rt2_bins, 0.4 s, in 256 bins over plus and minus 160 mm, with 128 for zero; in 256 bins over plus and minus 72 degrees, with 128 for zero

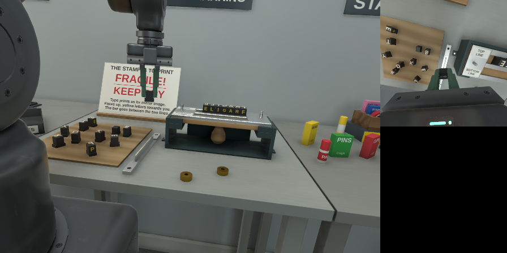R 528 -42 138, 0 0 -100, 27 -96 0, 18. Base. Camera -85 -207 251, 95 8 -31, 10 -99 6

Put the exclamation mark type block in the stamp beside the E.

0 148 72 135 128 128 195 227 128 128 128
